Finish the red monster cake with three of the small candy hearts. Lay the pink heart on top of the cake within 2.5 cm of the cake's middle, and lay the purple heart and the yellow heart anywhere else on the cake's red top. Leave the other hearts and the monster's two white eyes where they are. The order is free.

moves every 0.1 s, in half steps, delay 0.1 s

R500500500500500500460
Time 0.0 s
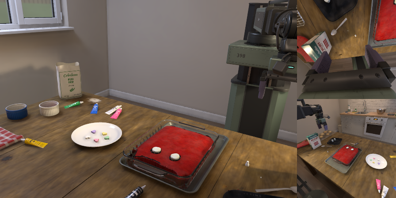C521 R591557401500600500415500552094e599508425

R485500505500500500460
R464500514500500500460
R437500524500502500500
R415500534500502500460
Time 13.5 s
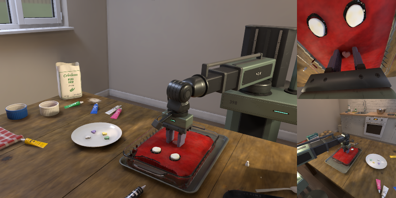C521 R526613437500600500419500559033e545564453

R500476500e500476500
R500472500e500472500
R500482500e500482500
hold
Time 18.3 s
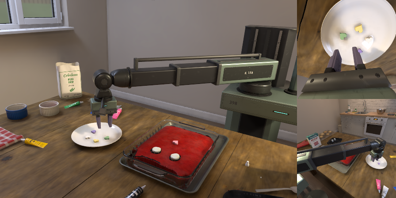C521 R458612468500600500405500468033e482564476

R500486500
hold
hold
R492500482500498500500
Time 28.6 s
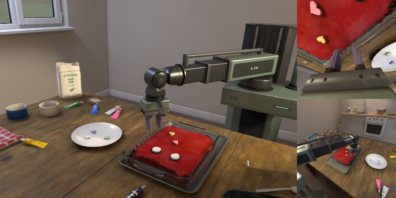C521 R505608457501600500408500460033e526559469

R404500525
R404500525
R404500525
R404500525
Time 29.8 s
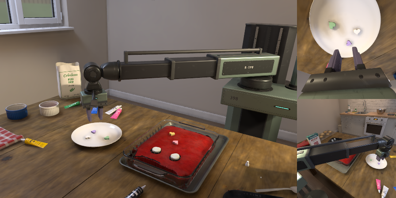C521 R447608471500600500408500460033e471559479

R496500500
hold
hold
hold
R500510500e500510500
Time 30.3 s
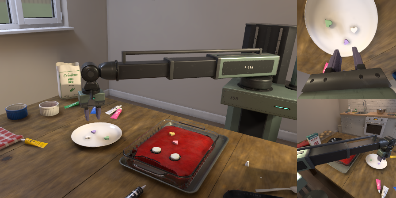C521 R446608472500600500408500460033e470559479

R500528500e500528500
R500542500e500540500
R500548500e500544500
R500544500e500544500
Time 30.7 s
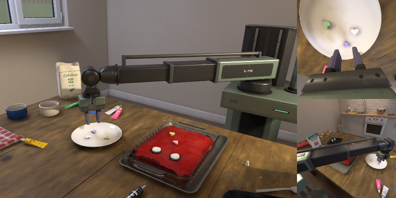C521 R446613472500600500408500460033e470564479

R500534500e500534500
R500516500e500516500
hold
hold
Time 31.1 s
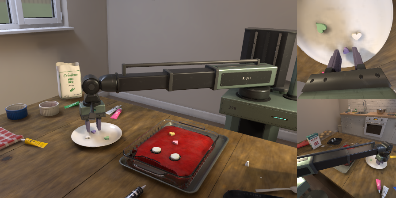C521 R446620472500600500408500460033e470571479

R500502500
R500512500e500512500
R500518500e500518500
R500516500e500516500
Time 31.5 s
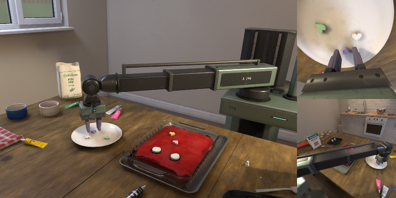C521 R446621472500600500408500460033e470572479

R500506500
hold
hold
R500500500500500500467
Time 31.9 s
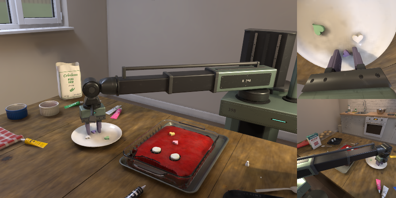C521 R446623472500600500408500460033e470574479

hold
hold
hold
hold
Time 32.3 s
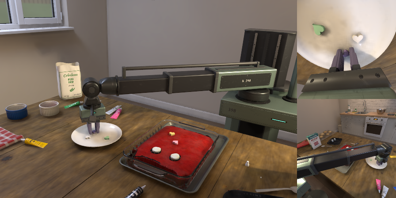C521 R446623472500600500408500460018e470574479

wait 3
R500496500
R500484500e500484500
R500466500e500468500
R500452500e500458500
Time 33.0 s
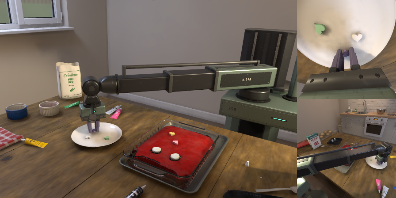C521 R446621472500600500408500460018e470573479

R500448500e500456500
R500450500e500456500
R500458500e500458500
R500472500e500472500
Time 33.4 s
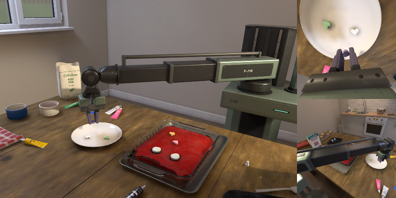C521 R446610472500600500408500460018e470563479

hold
hold
hold
hold
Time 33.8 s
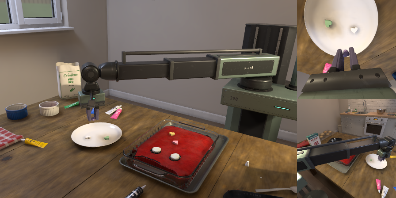C521 R446608472500600500408500460018e470559479

R523500493
R549500484
R574500476
R592500470
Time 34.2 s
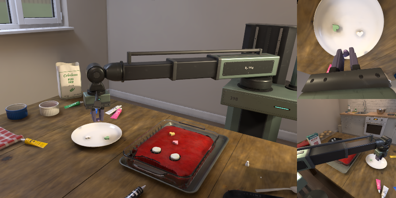C521 R453608470500600500408500460018e475559478

R600500468
R600500468
R600500468
R601500467
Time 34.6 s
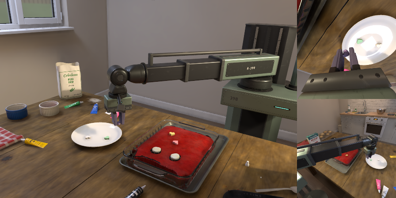C521 R475608463500600500408500460018e496559473

R598500467
R598500467
R600500468
R600500468
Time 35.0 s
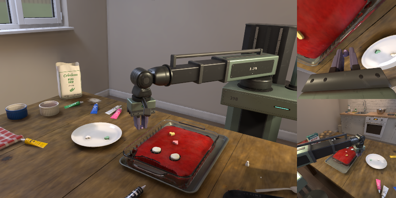C521 R498608456500600500408500460018e517559468

R601500467
R601500467
R600500468
R597500469
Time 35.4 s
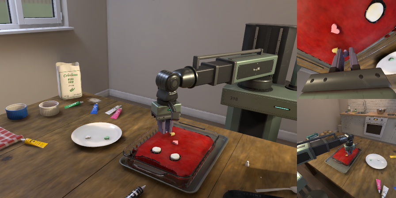C521 R523608448499600500408500460018e543559463

R583500472
R567500477
R544500484
R527500490
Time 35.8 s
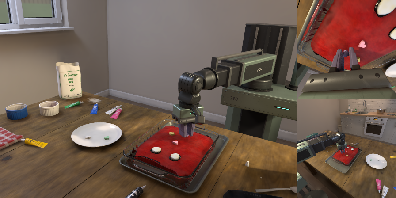C521 R538608443500600500408500460018e555559460

R513500494
R505500499
hold
hold
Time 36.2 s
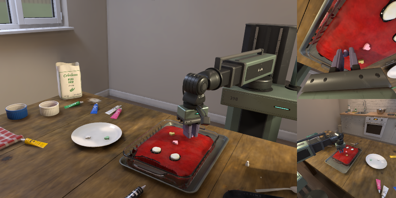C521 R540608443500600500408500460018e558559460

hold
R500504500
R500516500e500516500
R498526499e500526500
R498524499e500524500
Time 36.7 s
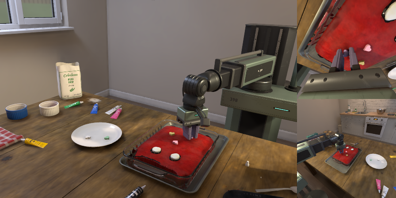C521 R540610443500600500408500460018e558561460

R500514500e502514501
hold
hold
R500498500
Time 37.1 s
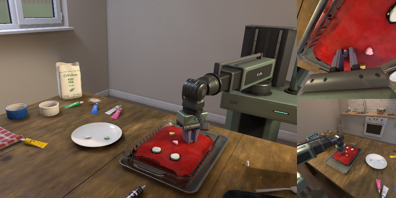C521 R540613443500600500408500460018e558564460

R500498500500500500522
R500500500
hold
hold
hold
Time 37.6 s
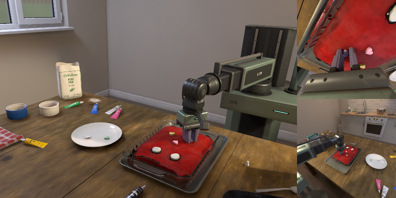C521 R540613442500600500408500460018e558564460

hold
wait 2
R500498500
R500486500e502486501
R500470500e502470501
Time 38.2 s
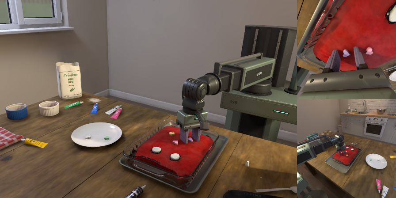C521 R540613442500600500408500460040e558564460

R500454500e502460501
R500446500e502456501
R500444500e502456501
R500444500e502458501
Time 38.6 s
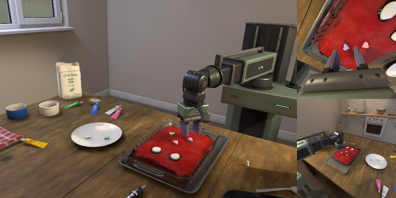C521 R540604442500600500408500460040e558556460

R500446500e502458501
R500448500e502458501
R500460500e502460501
R500478500e502478501
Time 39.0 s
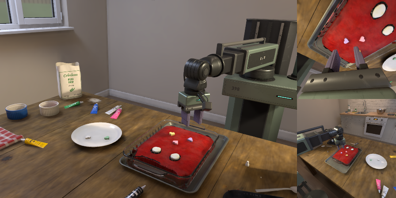C521 R540594443500600500408500460040e558546460

R500494500
hold
hold
hold
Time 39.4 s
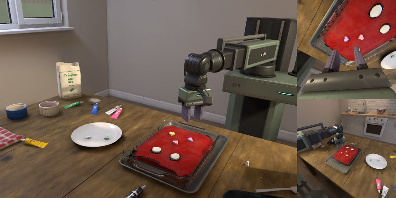C521 R540591443500600500408500460040e558543460

hold
hold
hold
hold
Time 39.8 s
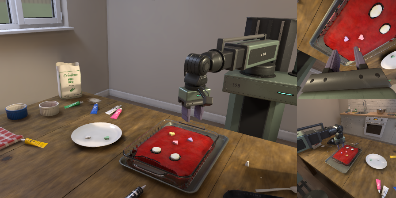C521 R540592443500600500408500460040e558543460

hold
hold
hold
hold
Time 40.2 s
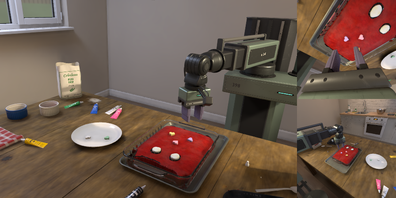C521 R540592443500600500408500460040e558543460

done
